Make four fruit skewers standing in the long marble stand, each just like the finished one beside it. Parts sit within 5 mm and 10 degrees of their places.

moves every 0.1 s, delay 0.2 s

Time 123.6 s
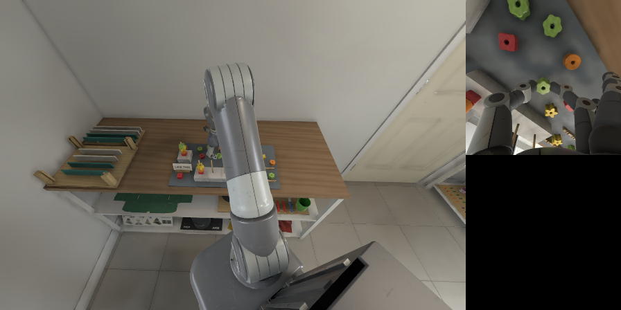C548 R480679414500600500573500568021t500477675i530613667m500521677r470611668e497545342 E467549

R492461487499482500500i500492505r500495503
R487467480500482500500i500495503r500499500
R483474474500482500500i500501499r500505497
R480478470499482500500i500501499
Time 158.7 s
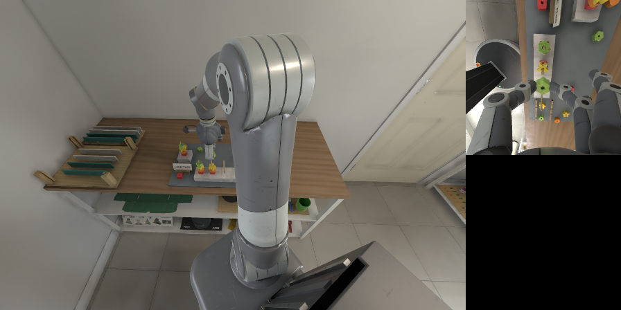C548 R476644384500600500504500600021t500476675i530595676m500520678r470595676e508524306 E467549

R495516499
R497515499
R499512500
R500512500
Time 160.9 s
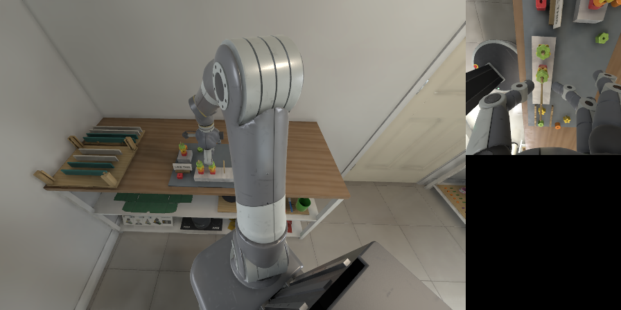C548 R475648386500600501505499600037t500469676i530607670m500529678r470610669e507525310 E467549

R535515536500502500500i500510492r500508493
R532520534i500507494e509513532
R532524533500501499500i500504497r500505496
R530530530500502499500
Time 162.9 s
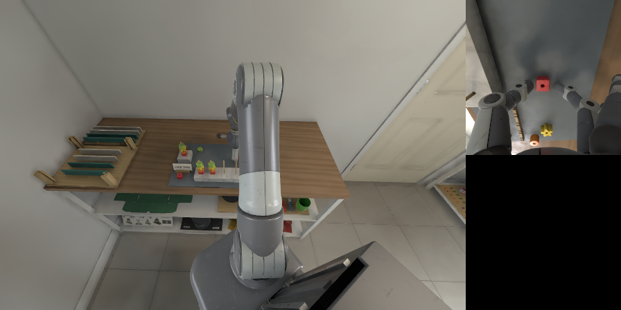C548 R504685416500600500513500599037t500469676i530625657m500529678r470625657e513546346 E467549

hold
Rt500503500m500496500
Rt500504500m500495500
Rm500495500
Rt500504500m500495500
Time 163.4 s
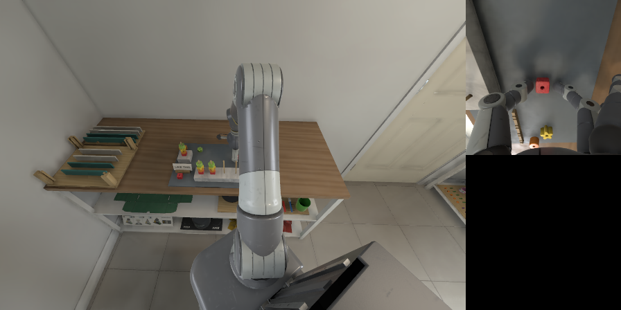C548 R504686416500600500513500599037t500469676i530625657m500529678r470625657e513547346 E467549

Rt500504500m500495500
Rt500504501m500495500
Rt500504501m500495500
Rt500501499i500499501m500496498r500499501
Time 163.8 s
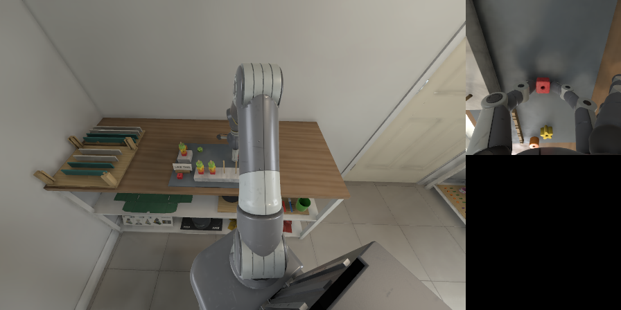C548 R504686416500600500513500599026t500474675i530625657m500523678r470625657e513547346 E467549

Rt500504498i500495504m500491497r500496504
Rt500506497i500493506m500488495r500493506
R500499500i500493506r500492507
R500491500t500508498i500492506m500489496r500489508
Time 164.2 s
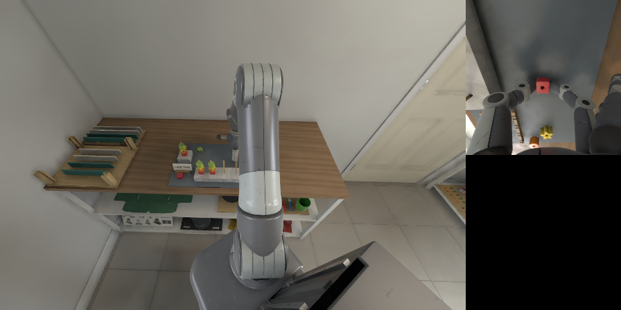C548 R504686416500600500513500599023t500475676i530622659m500521678r470624658e513547346 E467549

R500482499i500492506r500492506
R499470497500499500500i500492506r500494505
R497462494i500492505r500493505
R493460484500498500500i500492505r500497502
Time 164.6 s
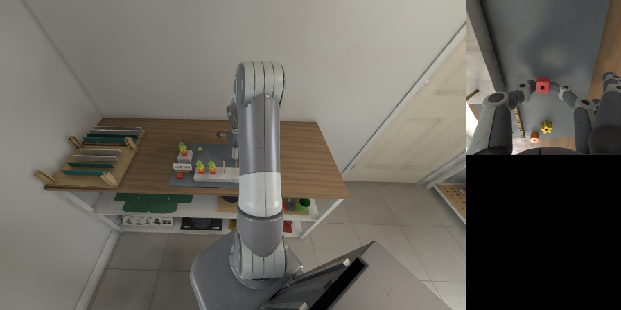C548 R504678415500600500513500599021t500476676i530612667m500520678r470611668e513543342 E467549

R489463474500497500500
R487466468500497500500i500493504
R486469465499497500500
R485471464
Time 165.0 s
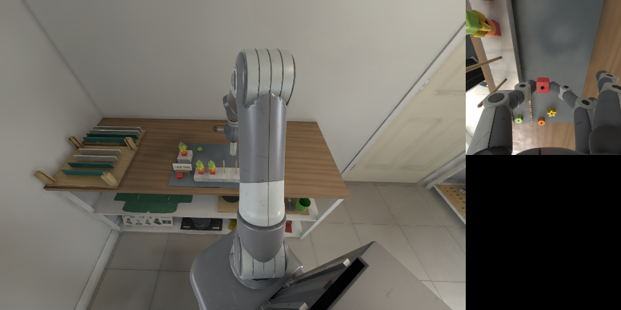C548 R500662406500600501509499600021t500476676i530604672m500520678r470606672e512533327 E467549

R485472465499498499500i500496502
R486475468499497499500
R488479473499498500500
R492484480499499500500
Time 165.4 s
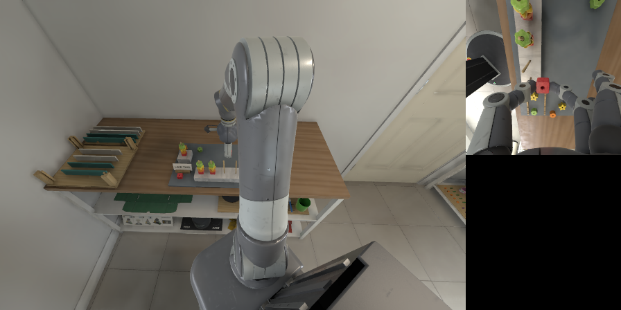C548 R494651392500600501506499600021t500476676i530599675m500520678r470605672e511526314 E467549

R494489486499499500500i500498501
R496495493
hold
R500500500
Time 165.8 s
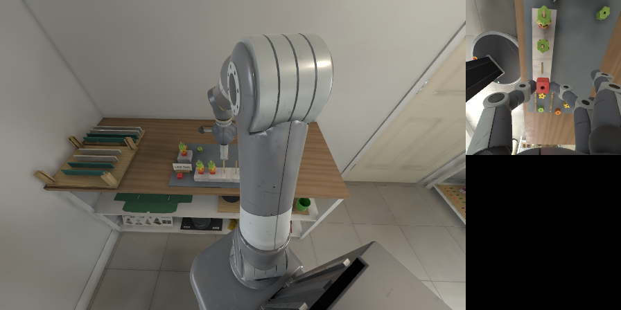C548 R491644384500600501504499600021t500476676i530597676m500520678r470605672e511523303 E467549

hold
R500501500
R497508500
R494514500
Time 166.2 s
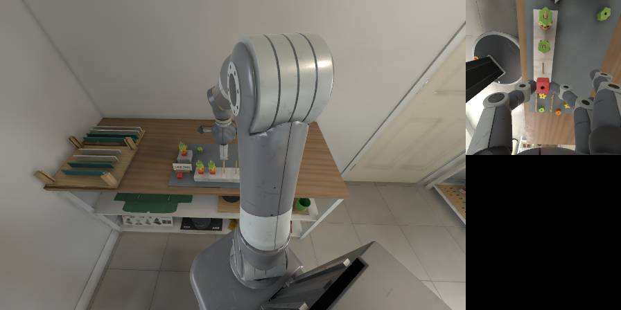C548 R491644384500600500504500600021t500476676i530597676m500520678r470605672e511523302 E467549

R494516500
R497515500
R500513500
R500512500
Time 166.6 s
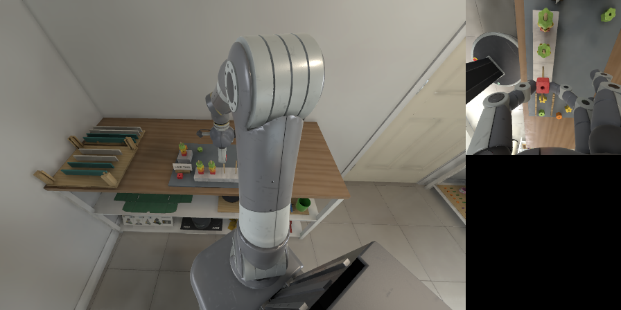C548 R489651384500600500504500600021t500476676i530596676m500520678r470605672e510524307 E467549

R500519500
R500526500
R500531500
R500532499
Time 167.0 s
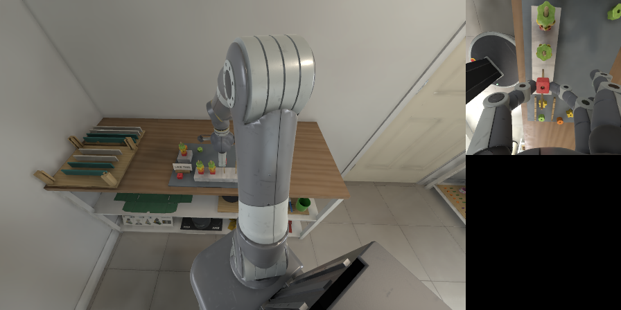C548 R489659384500600500504500600021t500476676i530596676m500520678r470605672e509526312 E467549

R500532499e501510522
R501530500e501510521
R501523500
R499515500
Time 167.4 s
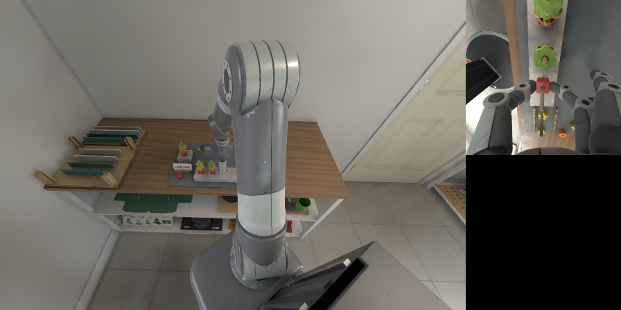C548 R489672384500600500504500600021t500476676i530596676m500520678r470605672e509529319 E467549

R500507499
hold
hold
hold
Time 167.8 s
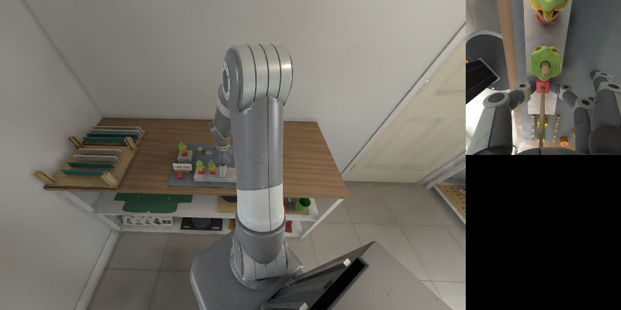C548 R489677384500600500504500600021t500476675i530596676m500520678r470605672e508531324 E467549

hold
Rm500490497
Rt500503499m500495499r500501499
Rt500499500m500500499r500501500
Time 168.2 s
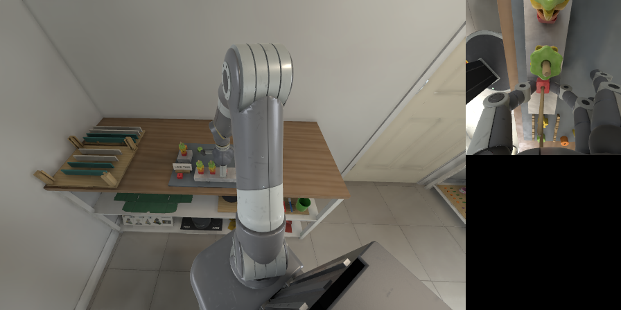C548 R489677384500600500504500600021t500476675i530596676m500520678r470605672e508531324 E467549

R500500501t500498500m500501500r500501500
R500498501t500497500m500502500
R500491500t500496500m500503500
R500481499500501500500t500492500i500509495m500508500r500506496
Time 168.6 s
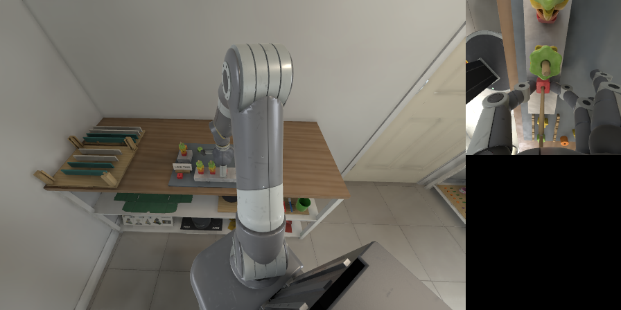C548 R489677384500600500504500600025t500474676i530596676m500522678r470606672e508531324 E467549

R500469500500505500500t500494500i500516490r500508495
R500460500500510500500t500496500i500517490r500513490
R501454501500513500500i500516489r500508494
R505453502500515500500i500514490r500507495
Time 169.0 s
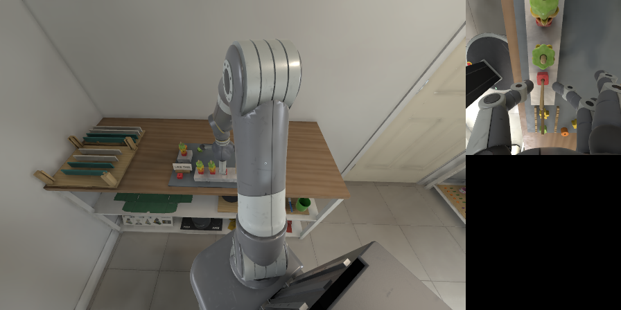C548 R489664384500600501512499599039t500468676i530609668m500529678r470611668e509527315 E467549

R514461505499517500500i500510492r500513489
R523472508499518500500r500510491
R534485511499518500500i500503497
R542496514500517500500r500503497
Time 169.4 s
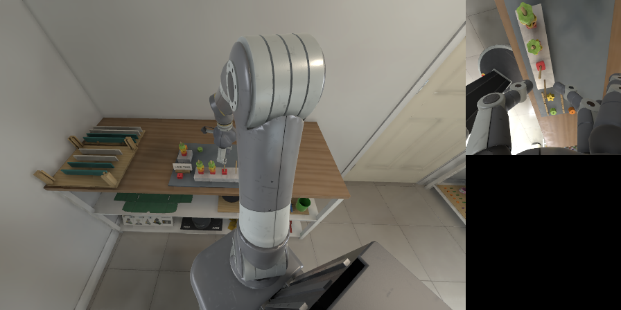C548 R493648385500600501533499594040t500467676i530622659m500530678r470619662e511524306 E467549

R546505515500517500500
R547510515500517500500
R548512516500516500500
R548513515500515499500
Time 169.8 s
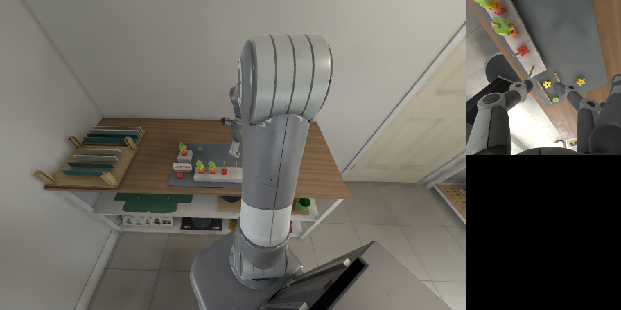C548 R514648392499600500560500580040t500467676i530624657m500530678r470624657e514525309 E467549

R548513515500515499500
R547513515500516500500
R547516515501517500500
R544521514501517499500
